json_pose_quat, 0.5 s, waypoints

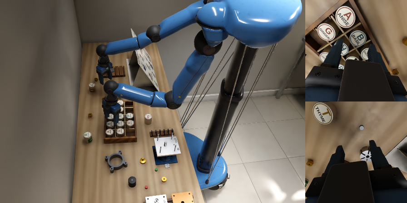R 654 -6 946, 0 0 -100, -45 -89 0, 59. L 507 295 941, 3 8 -100, 91 -41 -1, 59. Base. Camera 119 1154 2017, 13 -69 -71, -97 -23 5
{"right": {"position": [0.654, -0.006, 0.946], "rotation": [0.001, 0.973, -0.232, -0.002], "gripper": 0.059}, "left": {"position": [0.507, 0.295, 0.941], "rotation": [0.026, -0.839, -0.543, -0.034], "gripper": 0.059}, "base": [0.000, 0.000, 0.000]}

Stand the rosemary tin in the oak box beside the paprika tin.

{"right": {"position": [0.653, -0.006, 0.947]}, "left": {"position": [0.611, 0.405, 0.928], "rotation": [0.059, -0.824, -0.557, -0.087]}}
